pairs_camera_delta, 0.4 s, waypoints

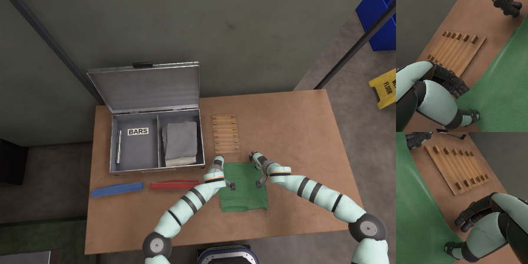R 256 141 1036, 0 35 94, -38 -87 32, 27, tips 12 20 104, 18 59 105, 3 58 105. L 92 155 1031, 0 35 94, -20 92 -34, 26, tips 13 -20 104, 18 -59 105, 3 -59 105. Base. Camera 1891, 0 -35 -94

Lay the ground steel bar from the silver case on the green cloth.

R: position x=+11 y=-12 z=-42 rotation rx=+0.5 ry=-0.2 rz=-0.4 grip=-1 thumb thumb_x=+0 thumb_y=+0 thumb_z=+0 index index_x=+0 index_y=+1 index_z=+0 middle middle_x=+0 middle_y=+0 middle_z=+0 | L: position x=-10 y=-8 z=-46 rotation rx=+0.0 ry=+0.7 rz=+1.9 grip=+1 thumb thumb_x=+0 thumb_y=+0 thumb_z=+0 index index_x=+0 index_y=+0 index_z=+0 middle middle_x=+0 middle_y=+0 middle_z=+0 | base forward=+0 left=+0 turn_left=+0.0
